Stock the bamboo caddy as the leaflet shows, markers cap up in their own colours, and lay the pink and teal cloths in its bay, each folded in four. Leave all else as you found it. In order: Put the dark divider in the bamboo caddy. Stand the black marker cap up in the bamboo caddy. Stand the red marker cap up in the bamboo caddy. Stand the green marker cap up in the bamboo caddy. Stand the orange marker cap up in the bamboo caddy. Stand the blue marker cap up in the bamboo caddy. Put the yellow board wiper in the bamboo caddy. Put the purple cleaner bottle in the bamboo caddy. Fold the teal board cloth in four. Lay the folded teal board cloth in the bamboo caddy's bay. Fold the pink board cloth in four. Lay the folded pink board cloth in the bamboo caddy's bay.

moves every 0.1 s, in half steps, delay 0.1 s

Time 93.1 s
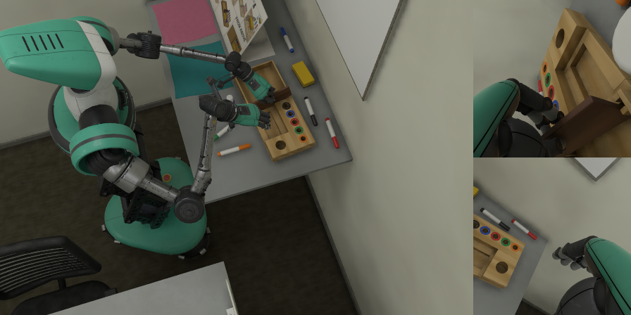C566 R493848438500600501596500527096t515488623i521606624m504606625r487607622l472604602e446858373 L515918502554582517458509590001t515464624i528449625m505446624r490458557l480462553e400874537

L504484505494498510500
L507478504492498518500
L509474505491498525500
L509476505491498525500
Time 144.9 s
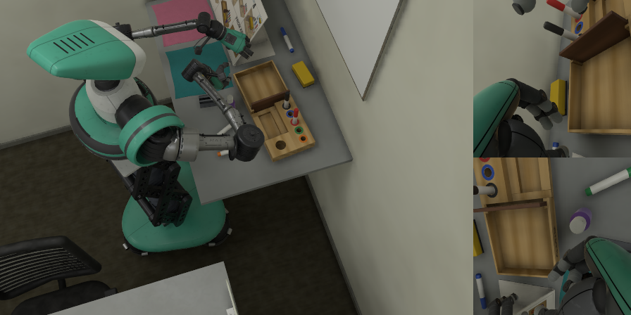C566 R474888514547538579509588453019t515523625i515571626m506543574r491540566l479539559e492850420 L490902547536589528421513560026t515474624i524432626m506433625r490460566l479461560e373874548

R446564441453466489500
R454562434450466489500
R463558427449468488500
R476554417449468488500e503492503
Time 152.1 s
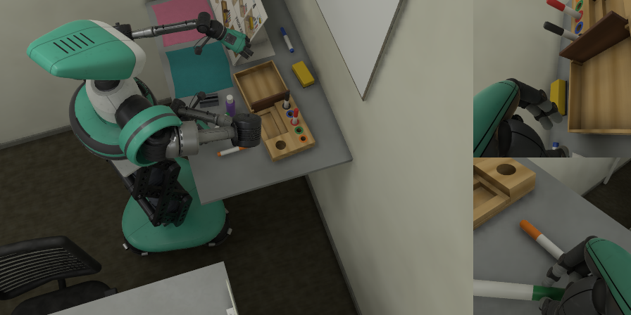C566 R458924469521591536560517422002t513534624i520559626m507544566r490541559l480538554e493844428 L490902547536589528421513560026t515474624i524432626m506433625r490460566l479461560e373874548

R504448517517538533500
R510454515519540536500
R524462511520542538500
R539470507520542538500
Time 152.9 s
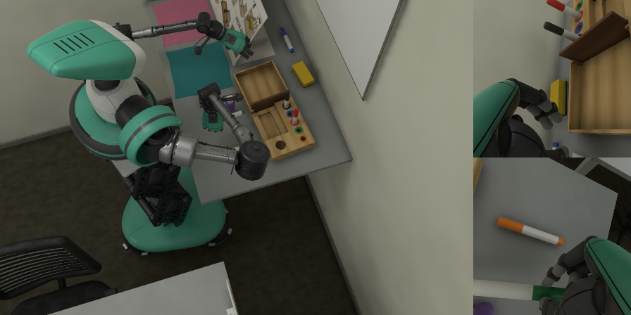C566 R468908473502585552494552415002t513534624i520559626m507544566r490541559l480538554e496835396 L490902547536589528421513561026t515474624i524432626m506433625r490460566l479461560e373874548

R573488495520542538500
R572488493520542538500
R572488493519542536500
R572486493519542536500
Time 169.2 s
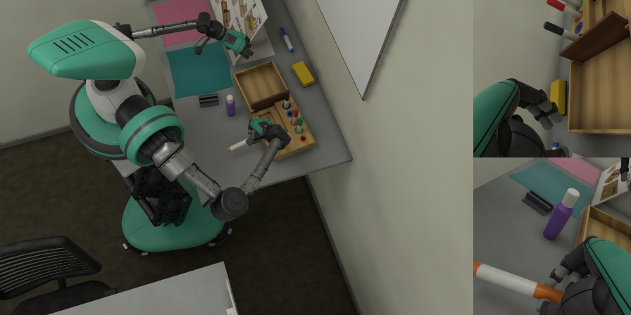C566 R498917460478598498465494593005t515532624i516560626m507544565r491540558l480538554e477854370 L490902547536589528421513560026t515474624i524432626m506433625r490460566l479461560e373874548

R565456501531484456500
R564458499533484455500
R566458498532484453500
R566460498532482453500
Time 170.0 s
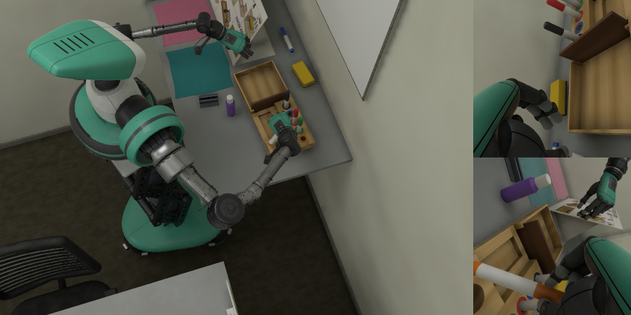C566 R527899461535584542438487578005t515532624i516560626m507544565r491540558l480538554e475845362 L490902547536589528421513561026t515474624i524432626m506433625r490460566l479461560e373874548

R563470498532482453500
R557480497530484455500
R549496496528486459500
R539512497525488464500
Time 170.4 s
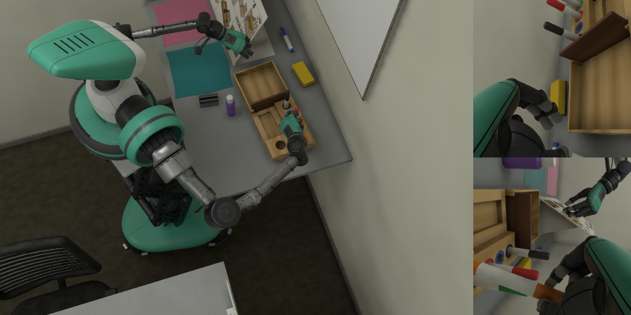C566 R540893461552559562427493568005t515532624i516560626m507544565r491540558l480538554e472851362 L490902547536589528421513560026t515474624i524432626m506433625r490460566l479461560e373874548

R524524498518490472500
R514528499510494481500
R507524499505496491500
R503518500
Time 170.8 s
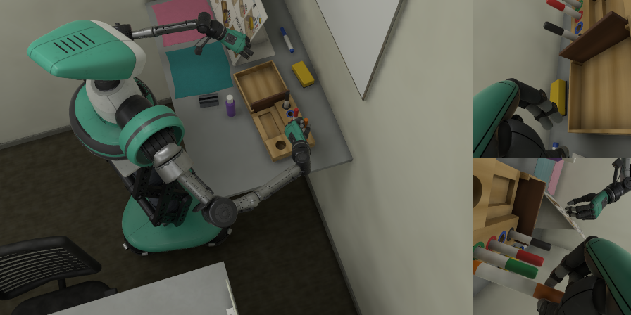C566 R545897461557541571422498563005t515532624i516560626m507544565r491540558l480538554e469862367 L490902547536589528421513560026t515474624i524432626m506433625r490460566l479461560e373874548

R500510500
hold
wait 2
R500502500
R501506502
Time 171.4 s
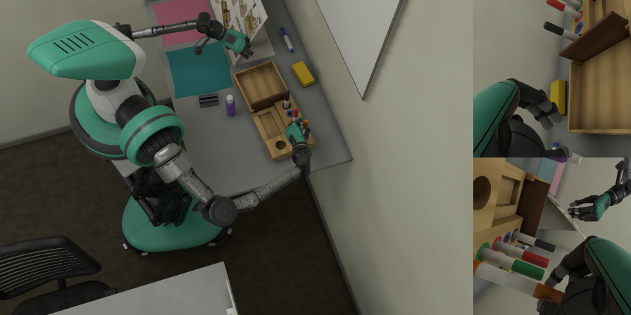C566 R545899461556541572422499562005t515532624i516560626m507544565r491540558l480538554e469864369 L490902547536589528421513560026t515474624i524432626m506433625r490460566l479461560e373874548

R500510503
R501510502
R500510500
R500508500
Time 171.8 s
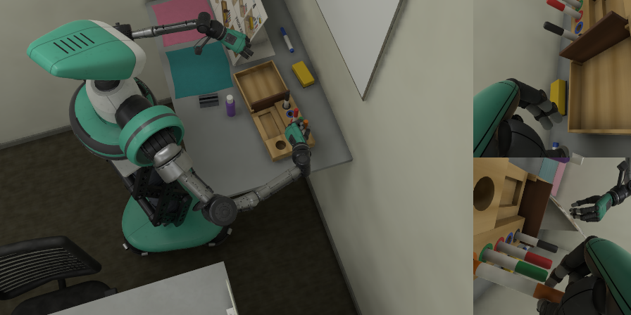C566 R545900462556541572422499562005t515532624i516560626m507544565r491540558l480538554e469864370 L490902547536589528421513560026t515474624i524432626m506433625r490460566l479461560e373874548

R498510501
R498510501
R500512500
R500512500
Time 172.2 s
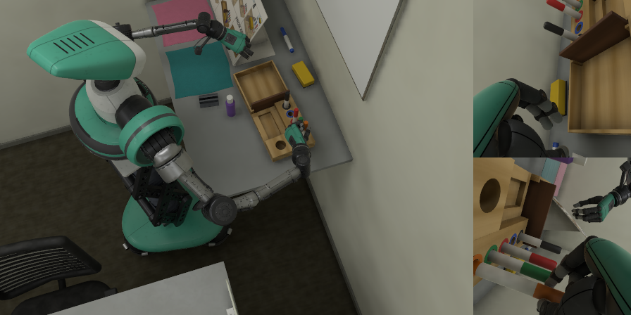C566 R545902462556541572422499562005t515532624i516560626m507544565r491540558l480538554e469865371 L490902547536589528421513560026t515474624i524432626m506433625r490460566l479461560e373874548

R500512500e501500502
R497510500
R499510498
R500512500
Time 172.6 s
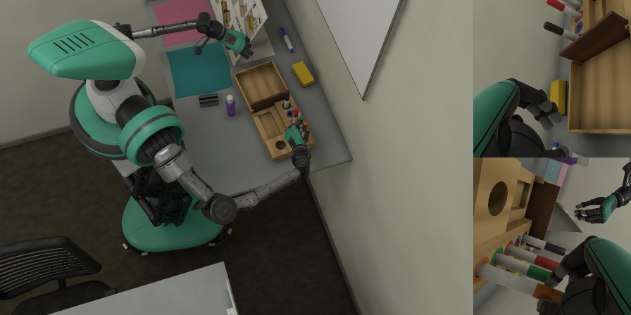C566 R545905462556541572422498562005t515532624i516560626m507544565r491540558l480538554e469866371 L490902547536589528421513560026t515474624i524432626m506433625r490460566l479461560e373874548

R500512500
R500512500
R500512500
R498512501
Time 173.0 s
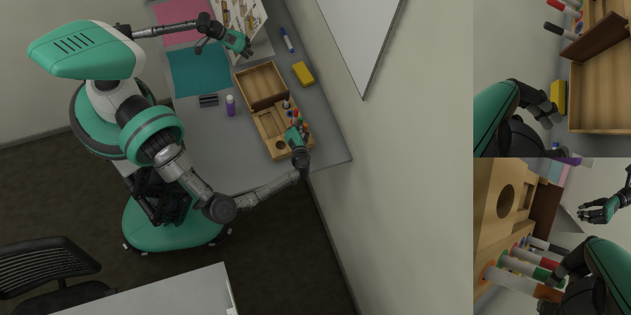C566 R545907462556541572422499562005t515532624i516560626m507544565r491540558l480538554e468867372 L490902547536589528421513560026t515474624i524432626m506433625r490460566l479461560e373874548

R498512501
R499512498
R500512500
R500510500
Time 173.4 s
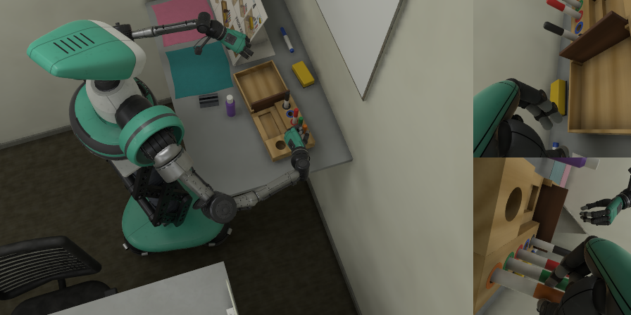C566 R545910462556541572422499562005t515532624i516560626m507544565r491540558l480538554e468868373 L490902547536589528421513560026t515474624i524432626m506433625r490460566l479461560e373874548

R500500500
hold
hold
hold
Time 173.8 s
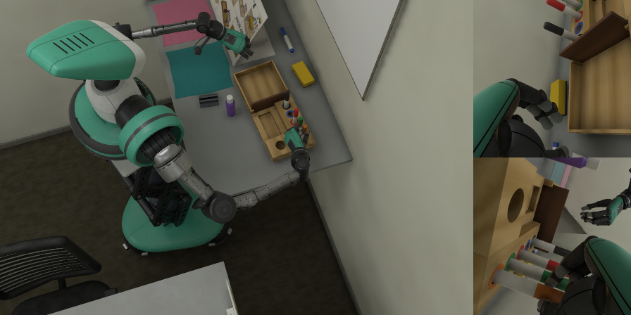C566 R545910462556541572422499562005t514532624i516560626m507544565r491540558l480538554e468868373 L490902547536589528421513560026t515474624i524432626m506433625r490460566l479461560e373874548

hold
hold
Rt501510498i501492498l499500500 L494492502
Rt501504499i501496499 L490484503499498498500
Rt500499500i500500499l501500500 L484476505497496500500
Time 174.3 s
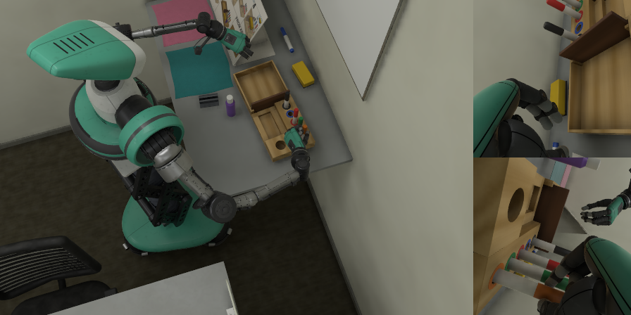C566 R545910462556541572422499562005t514532624i515560626m507544565r491540558l480538554e468868373 L490901547536589528421513561026t515474624i524432626m506433625r490460566l479461560e373874548

Ri500501500l501500500 L480474504497496500500
Rt500498500i499502500 L481474505
R499496498t500498500i499502500 L485480504499498498500
R496490495t501496500i500504500 L493488501
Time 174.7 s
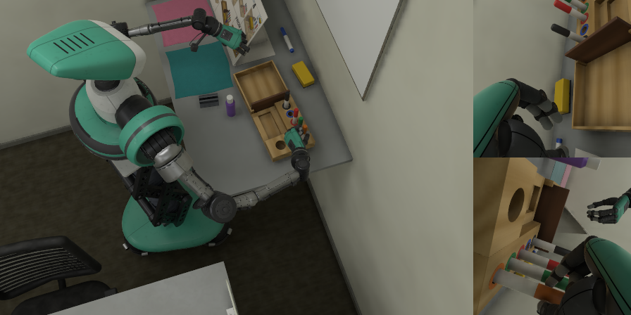C566 R545910462556541572422499562008t514530624i515562626m507544565r491540558l480538554e468868373 L486897548536589528420514558026t515474624i524432626m506433625r490460566l479461560e369873549

R494482492t501494500i500508500m500499503r500500503l500500503 L497496500
R490470488t501496500i500506500m500498504r500499504
R489458483m499500507r499500506
R487452484r499501504l500500501
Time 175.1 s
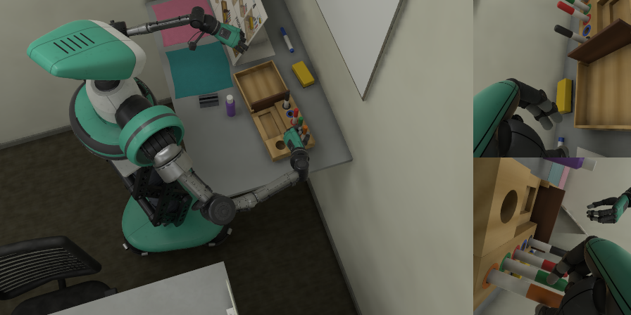C566 R544907460556541572422499562016t515524624i515568626m507543568r491540560l479538556e467867371 L485895548536589528420515558026t515474624i524432626m506433625r490460566l479461560e368873550

R490450488r499501503l500500501
R492456494m500500502r500500502l500500501
R494468499501500502500m500500502r500500502e502480483
R497482503l500501501
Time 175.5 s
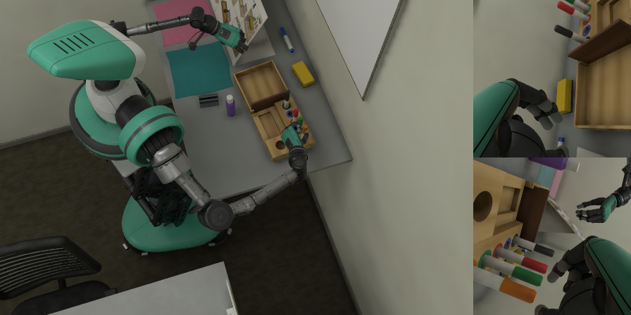C566 R542898457557541572422499562017t515524624i515569626m506543573r490540565l479538558e466862365 L485895548536589528420515558026t515474624i524432626m506433625r490460566l479461560e369873550

Rm500501501
hold
Rl501501501
hold
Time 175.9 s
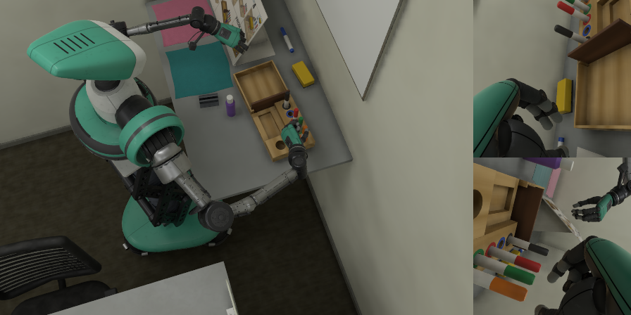C566 R541896458556541572422498562017t515524624i515569626m506543574r490540566l478539559e466861364 L485895548536589528420515558026t515474624i524432626m506433625r490460566l479461560e369873550

hold
hold
B500500497
B500500490
B500500478
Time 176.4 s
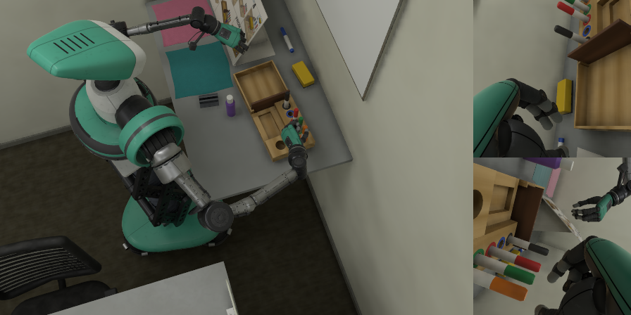C566 R541896457556541572422498563017t515524624i515569626m506544574r490540566l479539559e466861363 L486895548536589528420515558026t515474624i524432626m506433625r490460566l479461560e369873550

B500500465
B500500453
B500500443
B500500434
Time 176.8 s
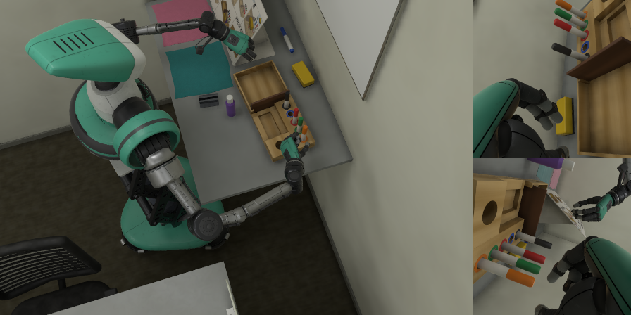C566 R541896441564541565429498571017t515524624i515569626m506544574r490540566l479539559e458861357 L495895537539589524427515566026t515474624i524432626m506433625r490460566l479461560e377873551

B500500427
B500500421
B500500417
B500500415
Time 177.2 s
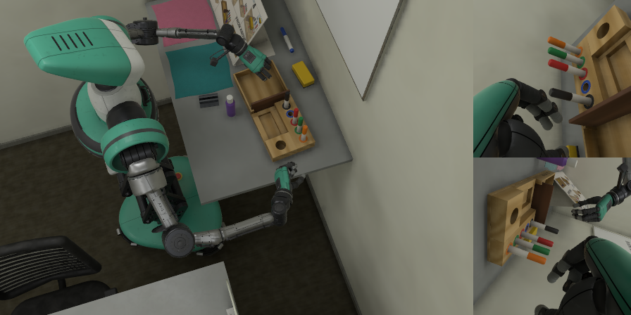C566 R535896410576541551445498584017t515524624i515569626m506544574r490540566l479539559e438861345 L510895513543589515442515580026t515474624i524432626m506433625r490460566l479461560e397873552

B500500415
B500500417
B500500421
B500500428
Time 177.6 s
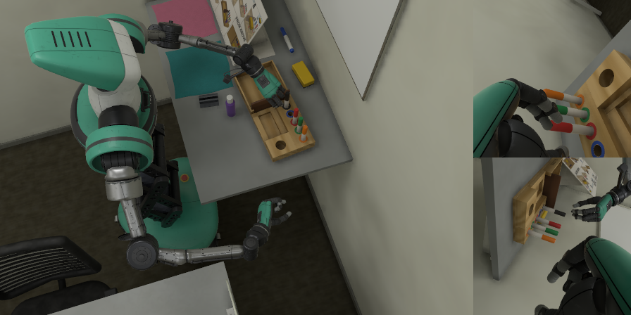C566 R523896381585541534464498593017t515524624i515569626m506544574r490540566l479539559e411861337 L520895487545589506460515590026t515474624i524432626m506433625r490460566l479461560e420873547

B500500435
B500500444
B500500455
B500500467
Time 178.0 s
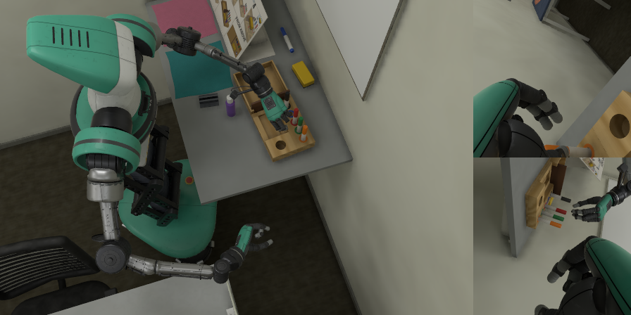C566 R506896356590541516483498599017t515524624i515569626m506544574r490540566l479539559e390861335 L524895460546589497479515597026t515474624i524432626m506433625r490460566l479461560e437873540

B500500479
hold
hold
hold
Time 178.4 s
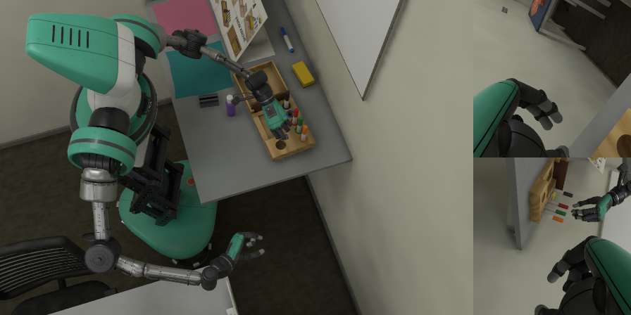C566 R501896350590541512488498599017t515524624i515569626m506544574r490540566l479539559e382861335 L524895453545589494484515598026t515474624i524432626m506433625r490460566l479461560e443873537

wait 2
Lt500505501i499494501m499505497
Lt500517502i497481502m499517484
Lt500529501i494469500m499523467
Lt500532498i494471498m500517456
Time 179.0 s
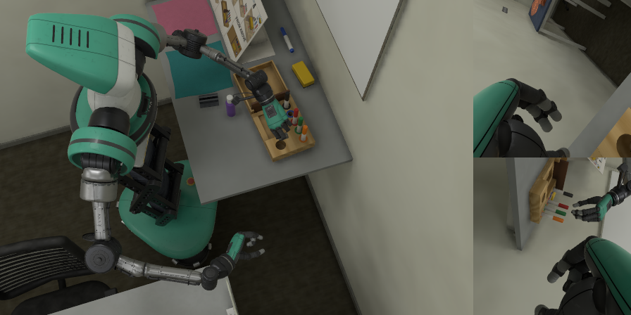C566 R501896350590541512488498599017t515524624i515569626m506544574r490540566l479539559e382861335 L524895453545589494483515598032t515480626i523425627m506440620r490460566l479461560e443873537

Lt500522496i494481496m501507470
Lm501500484
Lm501500494
Lm500500496
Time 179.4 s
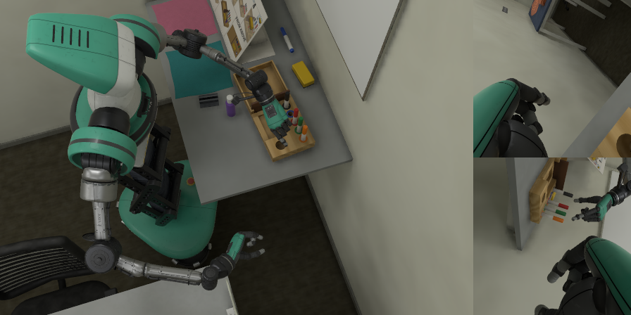C566 R501896350590541512488498599017t515524624i515569626m506544574r490540566l479539559e382861335 L524895453545589494483515598067t515510624i516397625m506457579r490460566l479461560e442873537

hold
hold
hold
L501500512500494500500t500491502i499503501
L503498528502488500500t500485501i499509501
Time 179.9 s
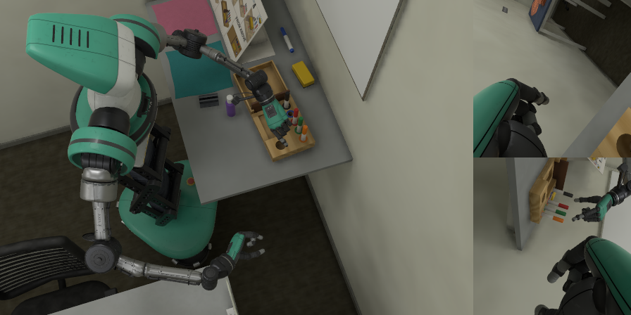C566 R501896350590541512488498599017t515524624i515569626m506544574r490540566l479539559e382861335 L524895454545589494483515597070t515512623i515396624m506457574r490460566l479461560e443873537

L504498553504478500500t500483501i500512501
L506496573504470500500t500487500i500512500
L507498595506460501500t500488500i500511500
L510498610508454501500t500487500i500512500
